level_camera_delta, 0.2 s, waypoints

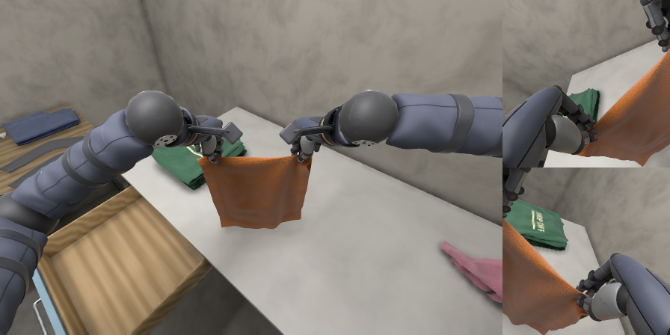R 113 341 381, -3 99 14, -24 -14 96, 0, tips 15 39 124, 24 54 127, 4 53 125, -13 47 122, -27 49 109. L -84 341 381, 4 99 13, -24 14 -96, 1, tips 15 -36 125, 22 -51 126, 3 -53 126, -13 -47 122, -28 -49 109. Base. Head 0 45. Camera 1495, 0 71 71, 100 0 0

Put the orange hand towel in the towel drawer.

R500500499500500500500t504530485i495479490m500492496r500500500l500501500 L500500499500500500499t504467485i497520491m502509495r500500500l500500500 B507500574
